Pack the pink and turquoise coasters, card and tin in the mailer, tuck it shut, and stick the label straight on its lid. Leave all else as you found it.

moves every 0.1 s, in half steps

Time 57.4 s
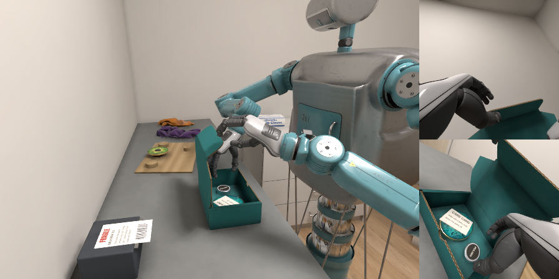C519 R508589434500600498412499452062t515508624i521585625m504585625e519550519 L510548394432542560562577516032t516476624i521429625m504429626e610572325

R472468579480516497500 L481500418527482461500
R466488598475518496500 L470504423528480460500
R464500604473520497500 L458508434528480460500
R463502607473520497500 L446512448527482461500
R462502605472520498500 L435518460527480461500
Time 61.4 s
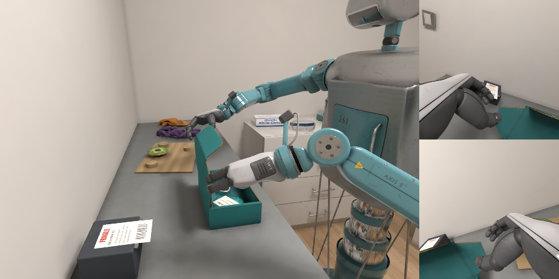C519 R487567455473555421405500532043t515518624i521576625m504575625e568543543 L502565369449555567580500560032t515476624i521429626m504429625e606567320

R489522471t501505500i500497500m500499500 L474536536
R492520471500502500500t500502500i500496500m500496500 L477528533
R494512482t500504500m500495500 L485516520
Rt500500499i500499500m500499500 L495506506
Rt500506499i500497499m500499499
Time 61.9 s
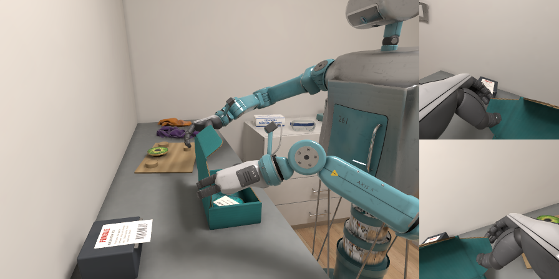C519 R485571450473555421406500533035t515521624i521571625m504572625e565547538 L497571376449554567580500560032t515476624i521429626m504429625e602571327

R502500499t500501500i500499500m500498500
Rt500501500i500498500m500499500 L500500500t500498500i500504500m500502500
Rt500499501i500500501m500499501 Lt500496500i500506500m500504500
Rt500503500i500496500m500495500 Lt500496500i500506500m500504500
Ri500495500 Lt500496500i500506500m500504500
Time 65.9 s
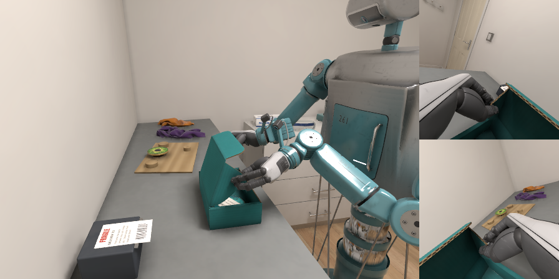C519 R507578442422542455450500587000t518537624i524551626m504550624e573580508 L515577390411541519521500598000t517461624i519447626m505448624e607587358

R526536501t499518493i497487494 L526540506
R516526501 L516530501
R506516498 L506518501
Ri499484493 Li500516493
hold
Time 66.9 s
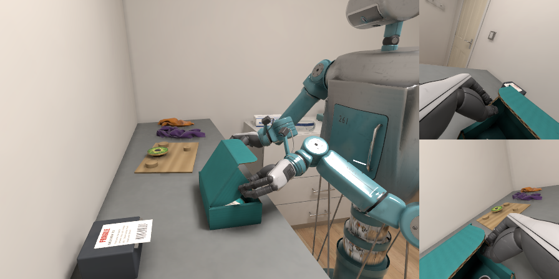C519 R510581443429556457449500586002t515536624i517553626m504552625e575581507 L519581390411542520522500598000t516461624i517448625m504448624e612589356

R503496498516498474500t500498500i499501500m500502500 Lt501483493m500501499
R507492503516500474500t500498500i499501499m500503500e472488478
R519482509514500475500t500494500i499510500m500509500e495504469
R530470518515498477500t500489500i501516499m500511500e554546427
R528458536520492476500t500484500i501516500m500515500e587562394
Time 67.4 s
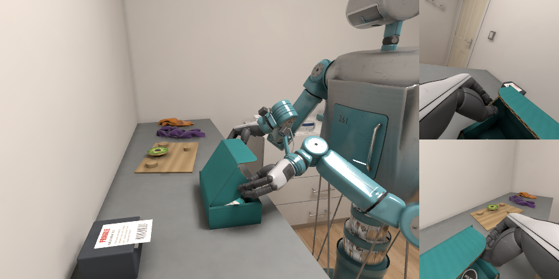C519 R516577446445576466447500585021t515528624i517565625m504563625e575584497 L518581390411542520522500598000t516461624i517448625m504447624e612589356

R513448552523486477500t500482500i503517500m500516500e571542383
R489432554523474484500t500488500i502512500m500513500e520508407 Lt501483493i503517492
R473420541523462494500t500495500i503507500m500509500e475482430
R471422504523452498500e458470431
R479436461523446498500e463464421 Lt500483493i502516493
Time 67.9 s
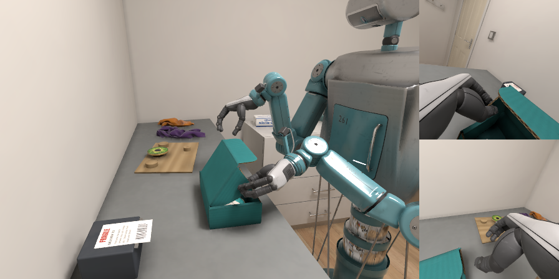C519 R513559453464588468423491563050t515514624i520579625m504579625e579585473 L518581390411542520522500598000t516461624i518448625m504447624e612589356

R493454424523448498500i501500500e475464424
R500470404522452499500e485468437 Li499514494
R507482397520456498500 Lt496482493i494508497m500503499
R509488395518460497500
R509490393516460498500e484474470 Lt498483493i498513494
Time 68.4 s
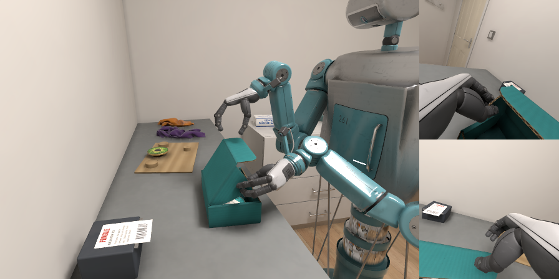C519 R514553428479594473404485523050t515514624i521579625m504579625e573577457 L518581390412542520522500597000t517462624i522448626m504448624e612589357

R509490393516460498500e477470477
R511490394515460497500e465464486
R509496398513462498500e456462497
R506518422510472497500e464478516
R504538450506482498500e478496528
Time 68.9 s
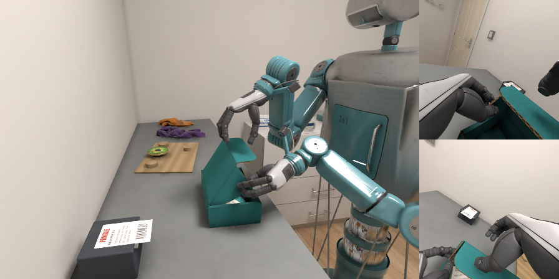C519 R517554403488597481401486491050t515514624i521579625m504579625e565568455 L518581390412542520522499597000t517462624i523449625m504449624e612589357

R503532476502490499500e490504524
hold
hold
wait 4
R498500501
hold
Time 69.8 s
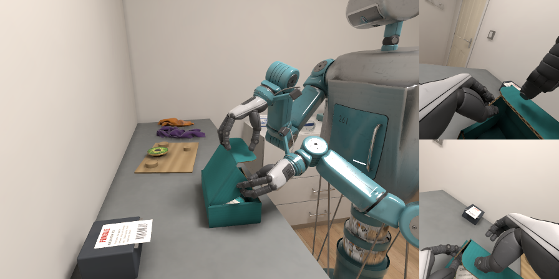C519 R517557402489597481402486488050t515514624i521579625m504579625e563569458 L518581390412542520522499597000t517462624i523449625m504449624e612589357

hold
hold
R501514504500506500500e495504513
R501528509500510500500e493508527
R502538506e493510535
R501540502e494510536
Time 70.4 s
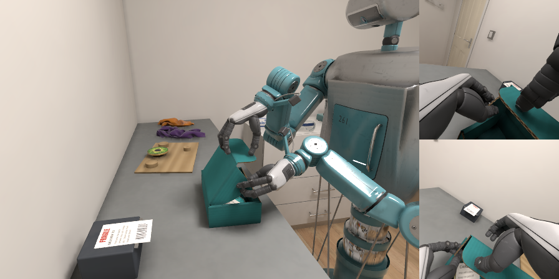C519 R517562403488597481401486492050t515514624i521579625m504579625e562570463 L518581390412542520522499597000t517462624i523449625m504449624e612589357

R500540500e493506535
R494536499500500497500e488500531
R484534499502498486500t500499501e481490521
R478534496503496476500e475480513
R473530497502496472500t499500501e473472510
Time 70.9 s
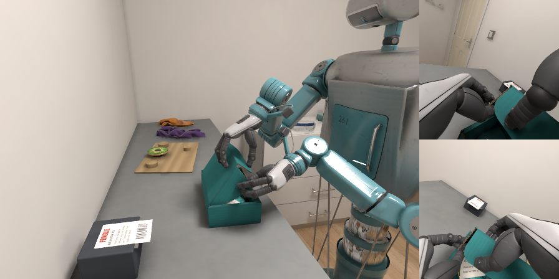C519 R515571403497598482401496491051t516513625i521579625m504580625e558569469 L518582390412542520522500597000t517462624i523449625m504449624e612589357

R476526497501496474500m501500500e476472507
R483518497501496484500t499502500e486484505 Lt497483493i497512495m500503498
Rt500505499i500498500
Rt500509499i500496500m500498500
Li499513494
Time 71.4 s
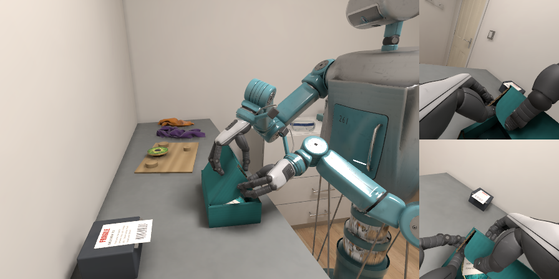C519 R512574402510598483401508488053t515512625i521578625m505580625e555565470 L518582390412542521523500597000t516462624i520449625m504449623e612589356

hold
R500502500
Rt500507500m499498500
L500504500500500500500t499487495i500510496m500502499
L502504499501500504500t499495499i500503499m500501500
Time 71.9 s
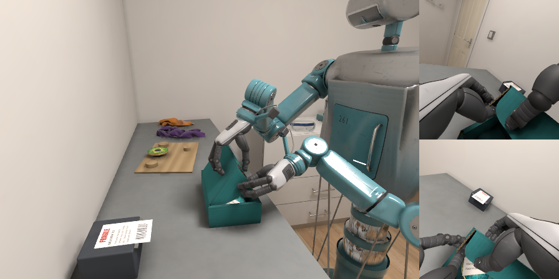C519 R512574402510598483401508488051t515513625i521578625m504580625e555565470 L518582390411541520522500597000t516463624i521449625m504449623e612589357

Rt500505500m500498500 L503504498501500509500t500501500i500499500m500499500
Rt501503500i500499500 L503504498503500510500t500501500i499499500m500498500
Rm500499500 L504502499503500510500t500501500i499498500m500498500
Rt500502500 L506500498503500510500t499501499i500497500m500497500
Rt500503500 L510496497502502513500t499505500i500493500m500494501
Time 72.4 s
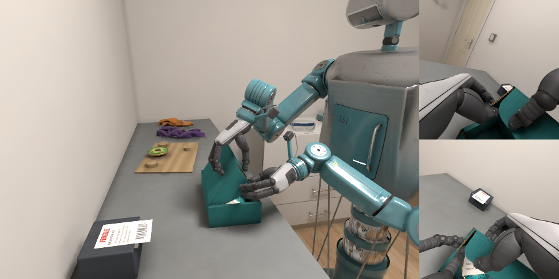C519 R512574402510598483401508488052t516512625i521578625m504580625e555565470 L519582390408532521522500597005t516466624i520446625m504446623e615590355

Rt500505500i500498500m500498500 L527488493504500512500t499510499i500488500m500489501
R500504500t500507499i500497500 L541482485503500510500t500509500i500490500m500490502e530502474
R508510501500502510500m500497500e500506517 L543480464503500510500t500505500i501493500m500493501e536498454
R517518503500504520500e500510534 L536484440503500510500t500499501e542492438
R528532505498506531500t500503500m499498500e503518549 L520490422501500509500m500498500e538482429
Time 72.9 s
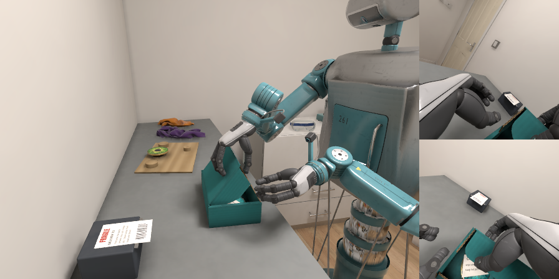C519 R514576402499598483401498490050t515514624i521578626m504581625e554566474 L529577380405522522523500597025t515474625i521434625m504435625e624590345

R532542507496508540500t501502500i500499500e514526551 L505496413t500498500e530474425
R532548507497506537500t501501500e525534541 L494500409498500501500e524468427
R526544506496506532500i500500499m500499500e528534529 L486500412493502497500e519464430
R520538503497504524500t500504500m500498500 L469500429478506493500e496462439
R512532504499504516500t500508499i499497499m500496499 L448500451464510491500e472464454
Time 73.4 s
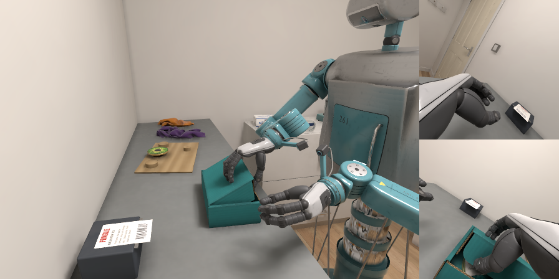C519 R520585403469593480405468495055t516511625i522578625m504583625e559573483 L525577359406526523526510596024t515473624i521434625m504434625e629581326

R510528503499502508500 L435500478456512490500e454472474
R508524501500502500500 L433500499452514488500e446478489
R510516497502498479500i500497500 L435500512449514487500e443480496
R513510494504494460500 L434500515452514488500
R509510496504492458500 L433500513452516488500
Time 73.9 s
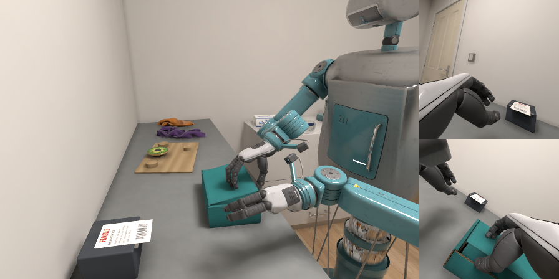C519 R523588403483597481402481493051t515514624i521575625m504585625e560574483 L507578360413545518541546579024t515473624i521434625m504434625e615575323

R505512497504492460500 L433500513452516488500
R502514499504494465500t500507500i500498500m500492500 L434500515452516488500
R502516499504494470500t500507500i500498500m500492500e485486496 L434500515452514488500e442468505
R502514499502496482500t500496501i500505501m500498501e483484504 L436500514452514488500
R500512500m500500501e489488508 L436500514450516489500
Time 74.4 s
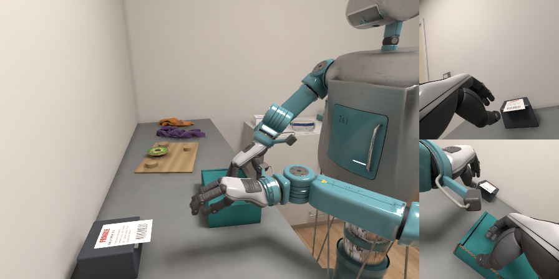C519 R523591403506598483401504489044t515518624i521576625m504578624e557570481 L490578363421561505556569546024t515473624i521434625m504434625e600567325

L439500514453516489500
L461500508473508493500
Rm500501502 L485500503490502497500
Rm500502502
hold
R499500498500500500500
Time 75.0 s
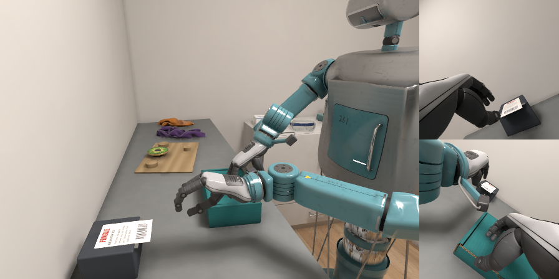C519 R523591403506598483401504489049t515514625i521579626m504578624e556570481 L483578364423564498561574530024t515473624i521434625m504434625e593563327

hold
Rm500503502
R500502500
Rm500504502
R500496500 L488502501492502499500
R501478502500500497500m500504501e482480503 L460502509470510492500
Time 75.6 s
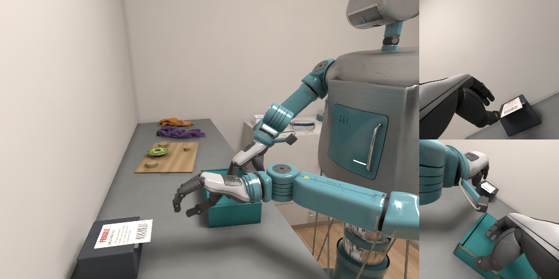C519 R524590403506599484401504489050t515514625i521579626m504580627e556569481 L481579364424565496562574525024t515473624i521434625m504434625e592563327

R496460512e466460514 L442502515457514489500
R482458540m500499499e461452542 L460500509473508493500
R470466565503500500500e474464563 L488500504
R463478583504500502500m500498499e489478571
R461488589507500503500e500486576 L502498499500500500500
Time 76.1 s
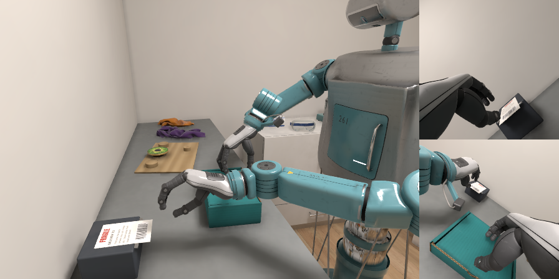C519 R517582418505599486401504489050t515514625i521579626m504580626e549560493 L475579366427567489566574510024t515473624i521434625m504434625e586558330

R458494593507500503500e504486578 L500500500
R457494592505500504500
R457494592505500504500
R457492592505500504500
R457492592507500503500
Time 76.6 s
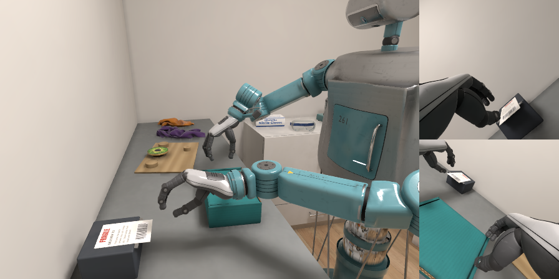C519 R506580443502600491401501489050t515514625i521579626m504579626e552556513 L475579366427567489566574510024t515473624i521434625m504434625e586558330

R464494580507500503500
R479498547
hold
hold
hold
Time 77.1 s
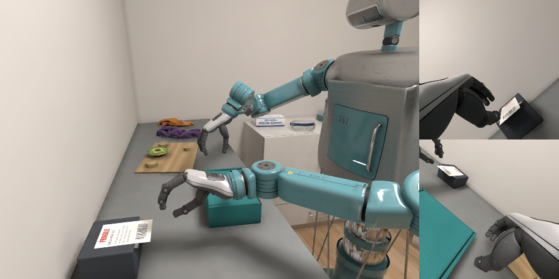C519 R502579451501600493401500489050t516514625i521579626m504579626e555554521 L475579366427567489566574510024t515473624i521434625m504434625e586558330

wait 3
R502500499
hold
hold
L486520498
L472540495
L466550497
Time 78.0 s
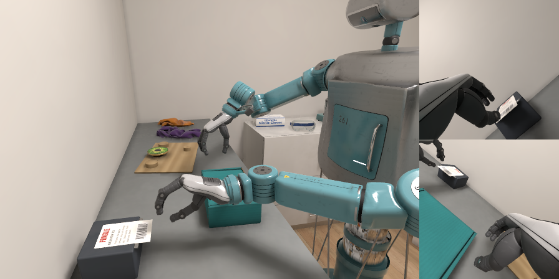C519 R502579451501600493401500489050t516514625i521579626m504579626e555554521 L472583365427567489566574510024t515473624i521434625m504434625e585560333

L468546496
L468538496
L467526494
L465512496
L469504495
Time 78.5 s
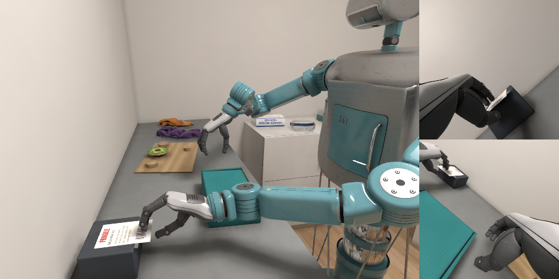C519 R502579451501600493401500489050t516514625i521579626m504579626e555554521 L463592364427567489566574510024t515473624i521434625m504434625e580561344

L480500497
hold
hold
hold
Lt500495500i500505500m500504500
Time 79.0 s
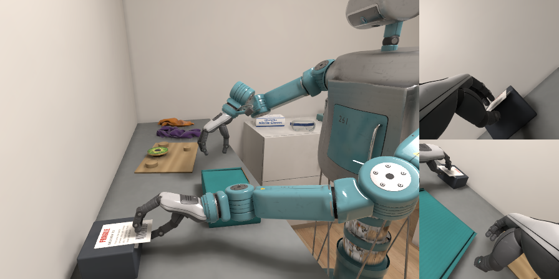C519 R502579451501600493401500489050t515514625i521579626m504579626e555554521 L460592364427567489566574510024t515472624i521434625m504434625e578560346

hold
Li500505500m500504500
Lt500496500i500505500m500504500
Lt500496500i500505500m500504500
Lt500496500i500505500m500504500
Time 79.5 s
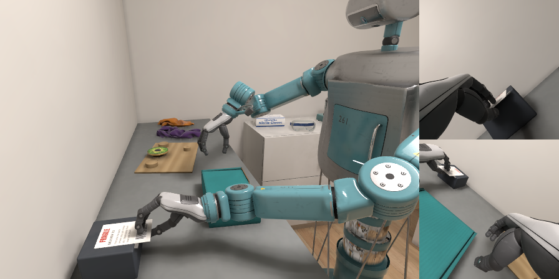C519 R502579451501600493401500489050t516514625i521579626m504579626e555554521 L460592364427567489566574510009t515465624i521442625m504441625e578560346

Lt500496500i500505500m500505500
Lt500496500i500506500m500505500
Lt500495500i500500499m500505500
Lt500497499i500503499m500501500
Lt501493497i499505498m500502498
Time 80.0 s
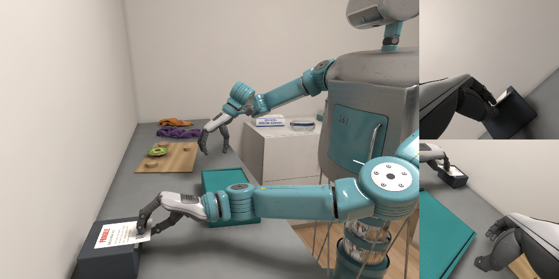C519 R502579451501600493401500489050t516514625i521579626m504579626e555554521 L460591364426567489566574510005t515464625i521445626m504443626e578560346

Lt501492497i499506498
L499494498t500493498
L500480500t500495498e497486485
L503464500t500496499i500506498
L508448501
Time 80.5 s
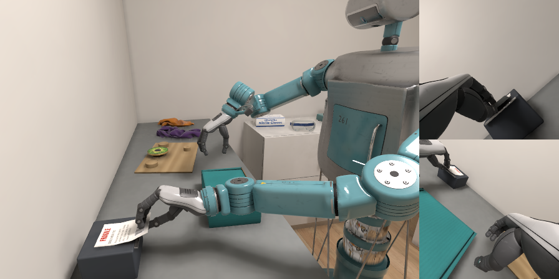C519 R502579451501600493401501489050t515514625i521579626m504579626e555554521 L461586364427567489566574510000t515460623i521448625m504445624e578558344

L520440503
L524434503i500502499
L533436508500502500500
L543438519e514480458
L551452537m500501500e511488470
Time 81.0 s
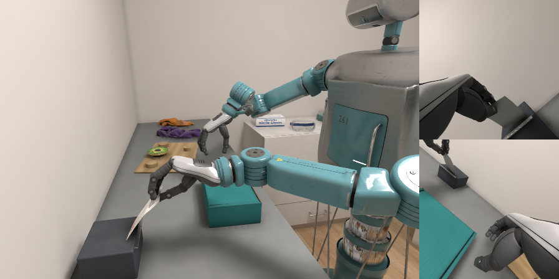C519 R502579451501600493401500489050t516514625i521579626m504579626e555554521 L470569367426567490566574509000t515460624i521448624m504445624e581553333

L556474558e509504489
L560494570e508518504
L562500576500502500500e505520514
L560504578m500502499e502522520
L560504578e500524527
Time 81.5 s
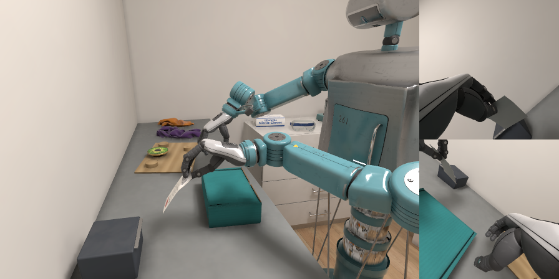C519 R502579451501600493401500489050t515514625i521579626m504579626e555554521 L486568386426567490566574509000t515460624i521448624m504446624e583557333

L561504579e498524531
L561502579500502500500
L560504578
L560504578
L560504578e496522550
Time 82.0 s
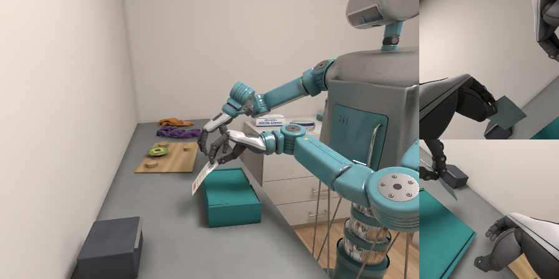C519 R502579451501600493401501489050t516514625i521579626m504579626e555554521 L502568407426567491566574508000t515460624i521448624m504446624e582564344

L560502578500502500500e494518553
L547502560e496514542
L524502530
hold
hold
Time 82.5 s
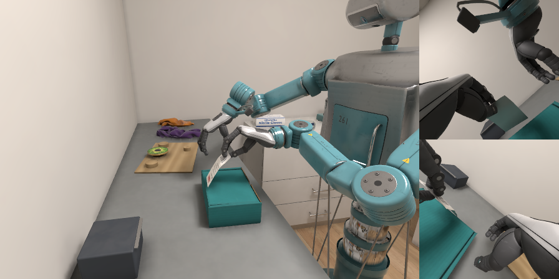C519 R502579451501600493401500489050t516514625i521579626m504579626e555554521 L510569417426567492566574508000t515460624i521448624m504446624e581567352

hold
R496502491t500505500i500495500m500495500 L501512502500504500500
R491504480 L501524504500506500500
R490506475t500505500i500494500m500494500 L500528503500506500500
R488506476t500505500i500494500m500494500 L501524502
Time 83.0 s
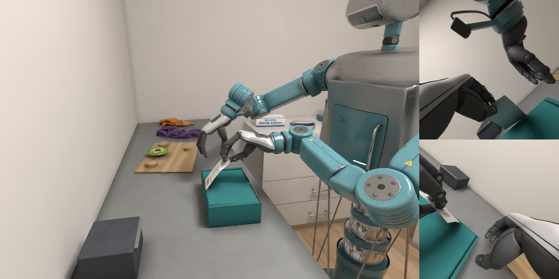C519 R500580447501600493401501489039t516519625i521573626m504573626e553555518 L510573417426567494567574505000t515460624i521448624m504446624e583568351

R489506478t499505500i500494500m500494500 L513522501
R491506477t499505500i500494500m500494500 L524526503
R489506478t500506500i500494500m500494500 L530534504
R489506478t500506500i500494500m500494500 L527538503e516514498
R492504486t500506500i500494500m500494500 L517526503
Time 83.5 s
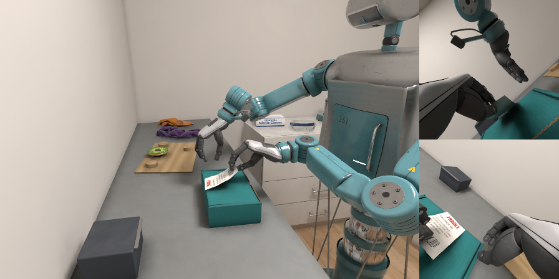C519 R498582441501600493401501489021t515527625i521564626m504564626e551555512 L516581418426567494567574505000t515460624i521448624m504446624e587572351

Rt500506500i500493500m500494500 L506510501
Rt500506500i500494500m500494500
Rt500506499
Rt500504499i500496499m500498499
R500500497t500503500i500499500m500499500 L500500500
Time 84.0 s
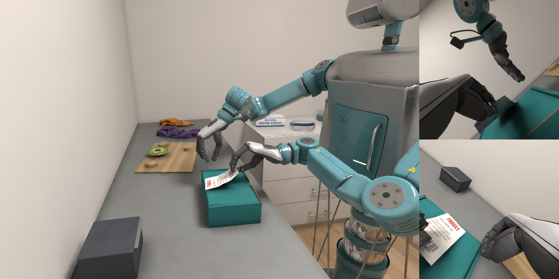C519 R497582441501600493401500489006t515535624i521556625m504557625e551555511 L517582418426567494567574505000t515460624i521448624m504446624e587572351

R503504476t500503499i500497499m500498499 L505502507500492500500
R505508452t501508498i500494498m500496499e489502464 L509506513500486500500
R507510441t500501500i500501500m500499500e486502453 L511512512
R507510441m500501501 L509518506500496500500
R506510439 L507520500
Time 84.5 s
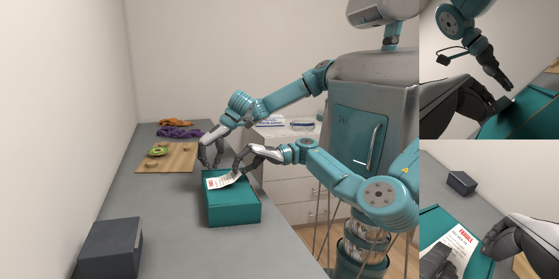C519 R499584428501600493401501489002t516538624i521556625m504556625e548556502 L519585420426567489566574510000t515460624i521448624m504446624e588575356

R507510441m500501500 L507518500
R507512444 L504516499
R506516449 L503514500
R503526466 L503508500
R501532484
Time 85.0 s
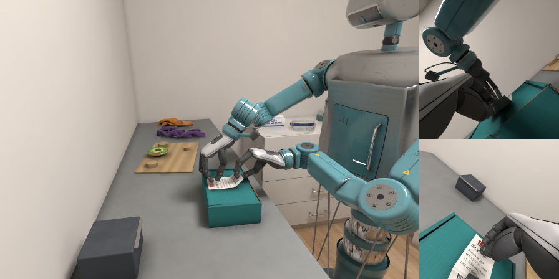C519 R500589416501600493401501489003t515538624i521556625m504556625e548558490 L520588420426567489566574510000t515460624i521448624m504446624e590576356

R502530496
R500524500
R501518502 Lm501500500
Rm500502501
hold
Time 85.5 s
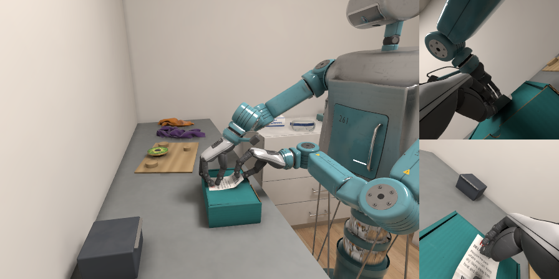C519 R500591416500600493401499489002t515538624i521555625m504555624e549560489 L520588420426567489566574510000t515460624i521448624m505446624e590576356

Rm500503502
Lt500498499
Rt499499500 Lt500499500i500501500
Lt500501500i500499500
Ri501502501m499504503 Lt500501500i500498500m500498500
